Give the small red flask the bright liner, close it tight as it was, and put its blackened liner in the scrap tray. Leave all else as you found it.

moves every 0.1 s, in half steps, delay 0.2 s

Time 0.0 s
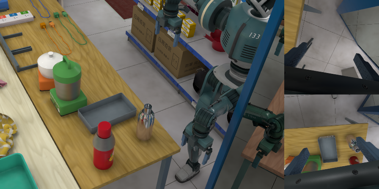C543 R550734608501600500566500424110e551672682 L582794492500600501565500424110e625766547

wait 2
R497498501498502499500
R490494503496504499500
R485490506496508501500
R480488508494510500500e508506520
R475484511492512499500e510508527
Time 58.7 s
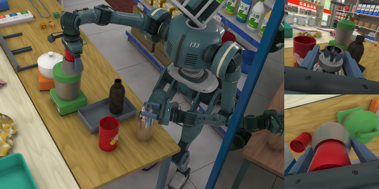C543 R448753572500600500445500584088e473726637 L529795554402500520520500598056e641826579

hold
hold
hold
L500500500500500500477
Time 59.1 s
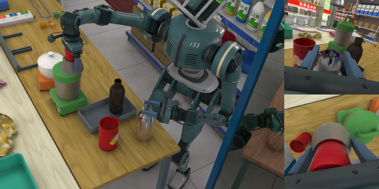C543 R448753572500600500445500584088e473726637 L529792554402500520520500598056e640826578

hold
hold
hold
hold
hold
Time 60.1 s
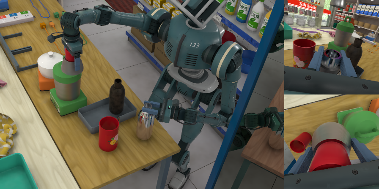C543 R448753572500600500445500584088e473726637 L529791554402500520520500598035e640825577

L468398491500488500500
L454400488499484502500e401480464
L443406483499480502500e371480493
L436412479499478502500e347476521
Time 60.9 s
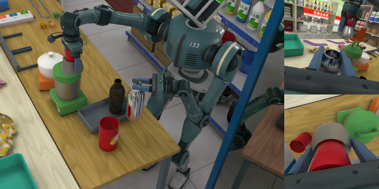C543 R448753572500600500445500584088e473727637 L512752549400500501501501600035e599816568

L441488475500530500500
L451502477500536500500
L457508478500538500500
L462516478500536500500e491456460
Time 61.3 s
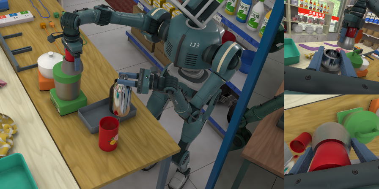C543 R448753572500600500445500584088e473726637 L497743544401501513513500599035e586804561

L465530480500534500500e491462467
L475540483500526500500e492474482
L487538490
L497528498500504500500
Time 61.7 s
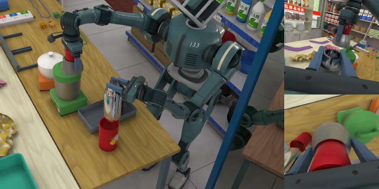C543 R448753572500600500445500584088e473726637 L488747540408501540540500592035e583795553

hold
hold
hold
L502502501
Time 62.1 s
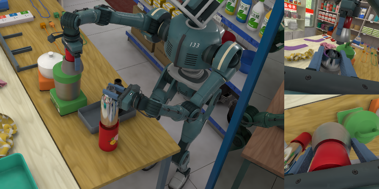C543 R448753572500600500445500583088e473726637 L486753539411500545545500589035e583795553

L502504501
L502508501
L502510501
L502512501
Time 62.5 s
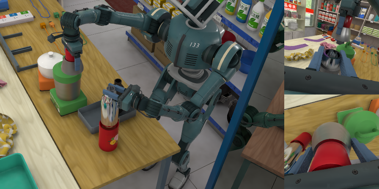C543 R448753572500600500445500584088e473726637 L486754539411500545545500589035e583795554

L500510500
L500508500
hold
hold
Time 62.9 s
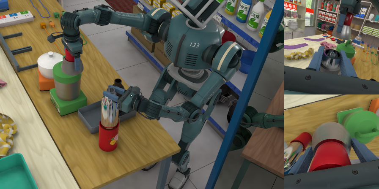C543 R448753572500600500445500584088e473726637 L487756539411500545545500589035e584797554

hold
L500516500
L500536500
L500556500
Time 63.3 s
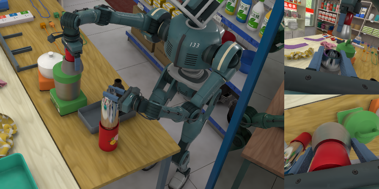C543 R448753572500600500445500584088e473726637 L487757539411500545545500589035e584797554

L500566500
L500572500
L500574500
L500574500
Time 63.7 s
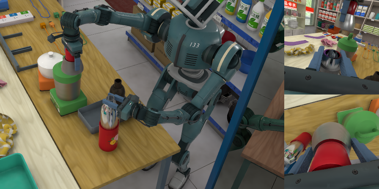C543 R448753572500600500445500584088e473726637 L486769539411500545545500589035e586801557

L500570500
L500556500
L500540500
L500520500
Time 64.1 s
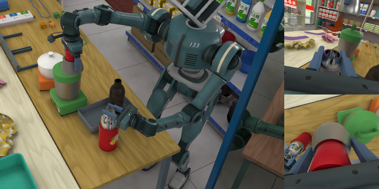C543 R448753572500600500445500584088e473726637 L486783539411500545545500589035e589806561

hold
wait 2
L500502500
L500508500
L502512501
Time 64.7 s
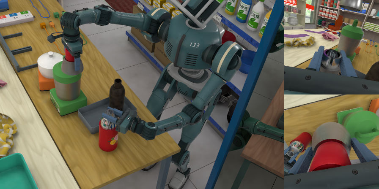C543 R448753572500600500445500584088e473726637 L486788539411500545545500589035e590808562

L502510501
L500500500
hold
hold
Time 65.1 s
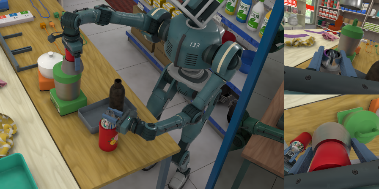C543 R448752572500600500445500584087e473726637 L487789539411500545545500589035e590808563

hold
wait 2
R514504487500494500500 L500500500500500500540
R531508474500486500500 L500500500500500500540
R553516456500476500500 L500500500500500500540
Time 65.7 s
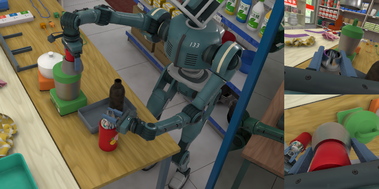C543 R448753572500600500445500584087e473726637 L486789539411500545545500589035e590808562

R568520442500468500500 L500500500500500500540
R580524433500462500500 L500500500500500500540
R584524430500462500500 L501500498500500500539
R579524435498464499500e532504452
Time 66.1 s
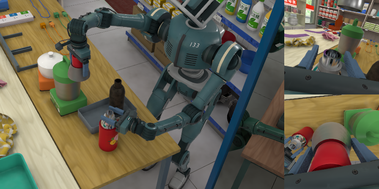C543 R458756564500600500432500573087e475728632 L486789539411500545545500589064e590808562

R572520440498468499500e535500455
R554516455498476499500
R537510468500484500500
R517504487500492500500 L499500502
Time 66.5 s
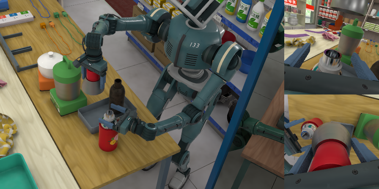C543 R475761550500600500415500553087e482729621 L486789539411500545545500589100e590808562

R506500497
hold
hold
R512504491 L510512494499500497500
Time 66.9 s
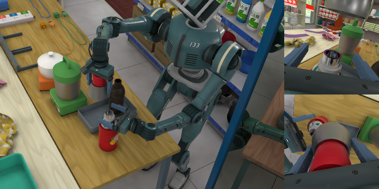C543 R480762546500600500411500546087e485730618 L486789539411500545545500589103e590808562

R526510478 L522526490498500496500
R547522462 L535544483495498493500
R558536455 L540556482496500491500
R549560463 L535568483496500491500
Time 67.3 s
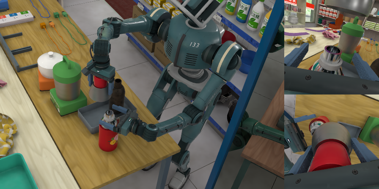C543 R482763544500600500411500546087e487730616 L488792538411502545545500589103e591809562

R530580476 L523576488
R511586488e490540497 L511580493499500497500
R503580495e486536504 L501578498
R500564500e486530504 L481560510
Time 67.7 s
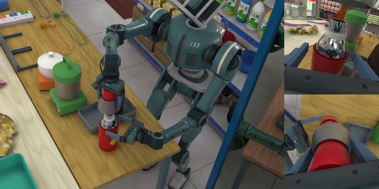C543 R492775536500600500411500546087e491737610 L496806534411508545545500589103e597812562

R500552500e491524504 L460536521
R500540500 L458514522
R500532500 L468504516
R500518500 L483500506
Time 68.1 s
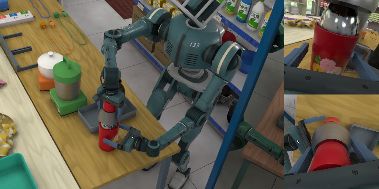C543 R493790536500600500411500546087e489743611 L492818536411508545545500589103e595812564

hold
hold
hold
R502500501
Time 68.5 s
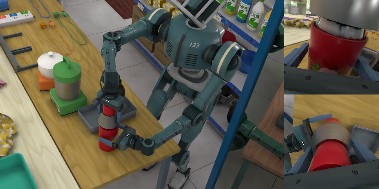C543 R493795536500600500411500546087e488746611 L487819538411508545545500589103e592810564

R502502501
R502506501
R500510500
R500510500
R501510498
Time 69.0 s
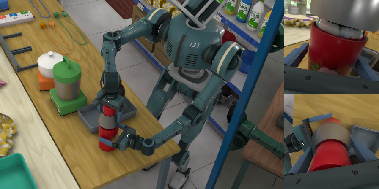C543 R493795536500600500411500546087e488746611 L488819538411508545545500589103e592810564

R501508498
R501508498
R499508497
R500510500
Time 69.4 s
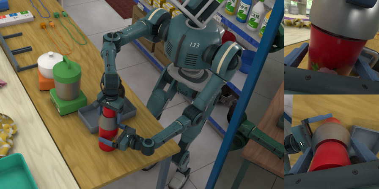C543 R493797536500600500411500546087e488747611 L488819538411508545545500589103e592810564

R500510500
R500510500
R500500500
hold
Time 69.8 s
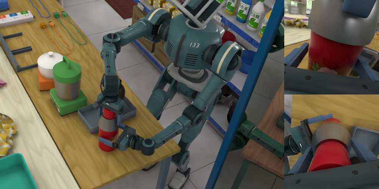C543 R493799536500600500411500546087e488748611 L488819538411508545545500589103e592810564

hold
hold
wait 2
R500500500500522500500 L500500500500500500480
R500500500500548500500
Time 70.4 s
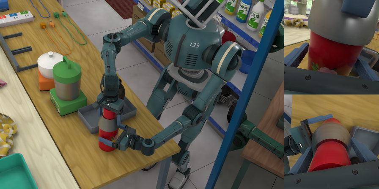C543 R493799536500600500411500546087e488748611 L488819538411508545545500589103e592810564

R500500500500576500500
R500500500500598500500
R502500501500608500500e500496500
R500500500500610500500
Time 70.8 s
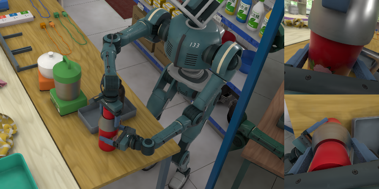C543 R493799535500600500431500572087e488749611 L488819538411508545545500589089e592810564

R500500500501610498500 L500500500500500500493
R499500502499612497500 L500500500500500500504
R499500502498612499500e496494502
R499500502500610500500
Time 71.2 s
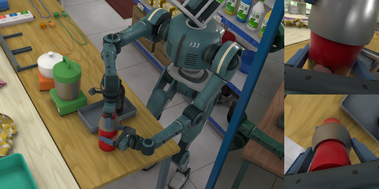C543 R493799535500600500514500599087e488749610 L488819538411508545545500589088e592810564

R500502500501610498500
R500502500501610498500
R501502503500612500500
R501502503500612500500e498498499
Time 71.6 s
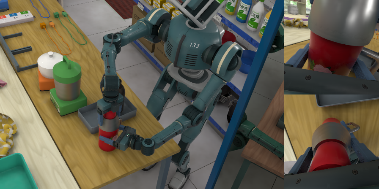C543 R493799535500600500581500558087e488748611 L488819539411509545545500589088e592811564

R501502503501612498500
R502502501501610498500
R502502501501610498500e501500503
R502502501499610497500
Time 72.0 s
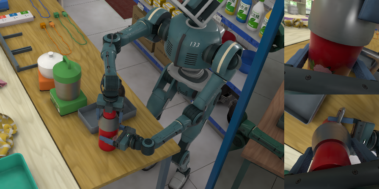C543 R493799535500600500598500480087e488748611 L488819539411508545545500589088e592810564

R502502501499610497500
R502502501499610497500e498500499
R503502499499610497500
R503502499498612499500
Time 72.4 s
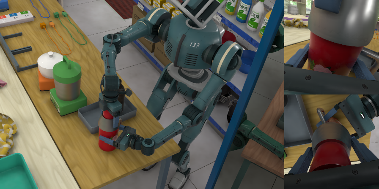C543 R493799536500600500553500415087e488749611 L488819539411508545545500589088e592810564

R503502499498612499500e498500503
R503502499498610499500
R503504499498610499500
R503504499498606499500e497500505
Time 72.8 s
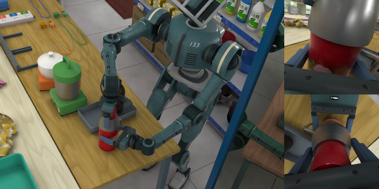C543 R493799536500600501475501403087e488748610 L488819539411508545545500589088e592810564

R503502499498588499500
R501502498498564499500
R501502498498536499500
hold
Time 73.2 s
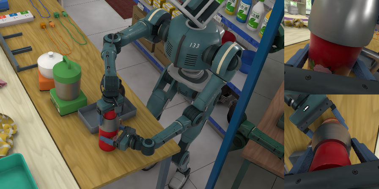C543 R493800536500600501422501438087e488748610 L488819539411508545545500589088e592811564

hold
hold
R503502499499476502514
R502502501499450502500
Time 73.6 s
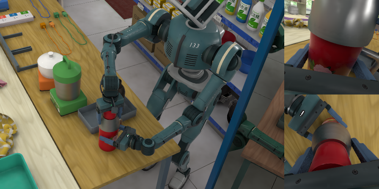C543 R493800536501600500413501451087e488748611 L488819538411508545545500589088e592811564

R500502500500422500500
R498500499500400500500e500498500
R500500500500390500500
R500500500500386500500
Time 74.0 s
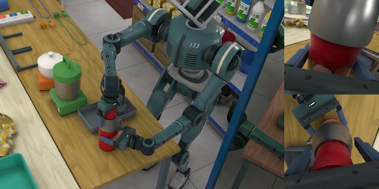C543 R493800536500600500434500425101e488749611 L488819538411508545545500589088e592811564

R500502500500386500500e500496500
R498500499499386502500
R498498499499388502500
R500500500500388500500
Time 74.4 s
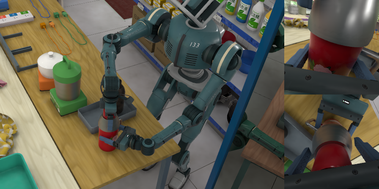C543 R493800536500600500521500402101e488749611 L488819538411508545545500589088e592810564

R502500501502386501500
R500500500502388501500e503496499
R500500500500388500500 Le500504500
R500500500500388500500
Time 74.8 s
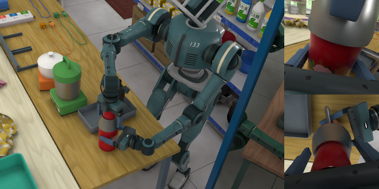C543 R493800536500600500581500441101e488749611 L488819538411508545545500589088e592810564

R499500502499386502500e497496501
R500498500499386502500
R500500500500386500500
R501502498502388501500
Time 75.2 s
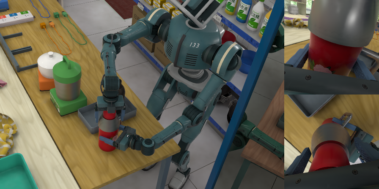C543 R493800536500600500595500530101e488749611 L488819538411508545545500589088e592810564

R500500500499388502500
R500500500499388502500e498494503
R499500502500388500500
R500498500502386501500
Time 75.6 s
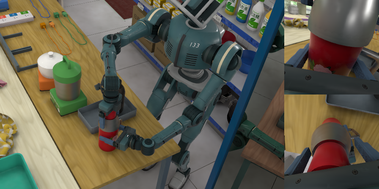C543 R493800536500600500552500586101e488749611 L488819538411508545545500589088e592810564

R500500500500386500500
R500502500499386502500
R500500500499388502500e498498499
R500500500502392501500
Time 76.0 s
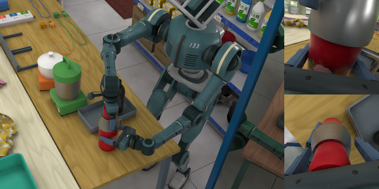C543 R493800536501600500461500592101e488749611 L488819538411508545545500589088e592811564

R500500500500410500500
R500502500500434500500
R498500499500464500500
R501500498500488500500
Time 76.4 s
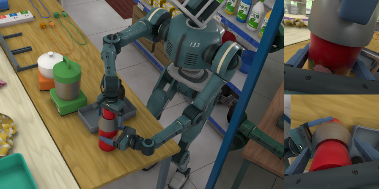C543 R493800536500600500410500544101e488749611 L488819538411508545545500589088e592810564

hold
hold
R500498500500524500473e500492500
R500500500500550500500
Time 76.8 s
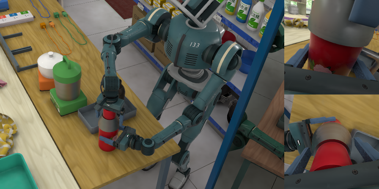C543 R493800535500600500406500535101e488749611 L488819538411508545545500589088e592810564

R499500502500580500500
R502502501500600500500
R502502501500610500500e500500500
R500502500498614499500
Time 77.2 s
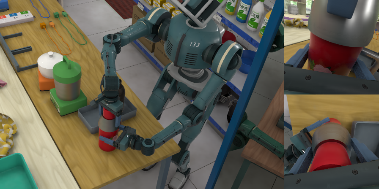C543 R493800536500600500430500571088e488749611 L488819539411508545545500589088e592809564

R500502500499614497500
R500502500499614497500e499496502
R500502500500614500500
R500502500500614500500
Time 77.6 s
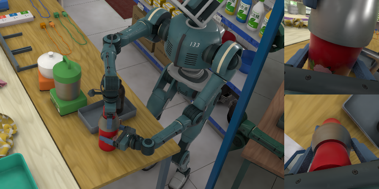C543 R493800536500600500505500600088e488749611 L488819539411509545545500589088e592810564

R500502500500614500500
R500502500498612499500
R500502500498612499500e497500501
R500502500500614500500
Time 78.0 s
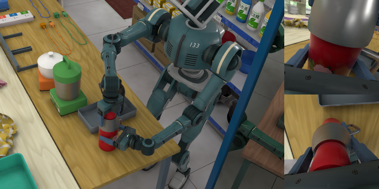C543 R493800535500600500577500564088e488749610 L488819539411508545545500589088e592811564

R502502501500614500500e500494500
R502502501501614498500
R501502503499614497500
R502502501499612497500
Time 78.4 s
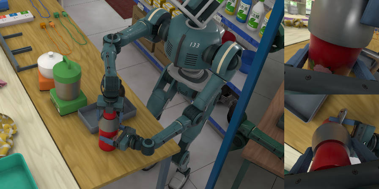C543 R493800535500600500599500486088e488749611 L488819539411508545545500589088e592810564

R502502501499614497500e499498497
R502502501501614498500
R502502501499614497500
R502502501499612497500
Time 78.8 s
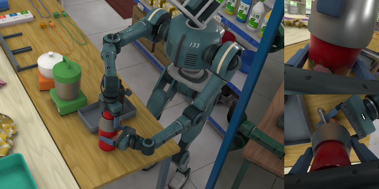C543 R493800536500600500556500417088e488749611 L488819539411508545545500589088e592810564

R502502501498612499500e497500501
R503502499498614499500
R501502498498614499500
R501502498498610499500e499496502
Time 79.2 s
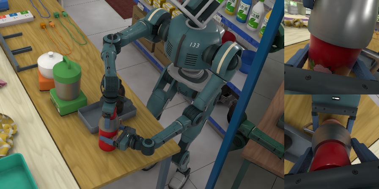C543 R493800536500600500477500403088e488749611 L488819539411508545545500589088e592810564

R500502500498590499500
R500502500498566499500
R500502500500536500500
hold
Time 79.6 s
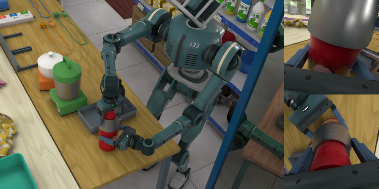C543 R493800536500600500419500442088e488748611 L488819539411508545545500589088e592811564

hold
R502502501500476500514
R502502501499450502500
R500502500499422502500
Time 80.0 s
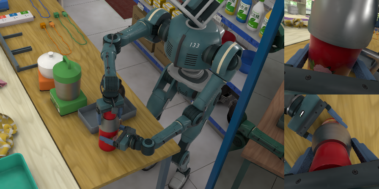C543 R493800536501600500414500449088e488749611 L488819539411508545545500589088e592811564

R498498499500400500500
R500498500500388500500e500492500
R500500500499386502500 L500500500
R500500500499388502500
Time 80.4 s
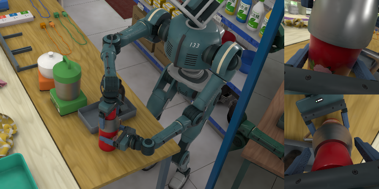C543 R493801536501600500460500409102e488750611 L488819538411508545545500589088e592811564

R500500500502388501500
R500500500502388501500
R501500498500386500500e502498497
R500500500500386500500
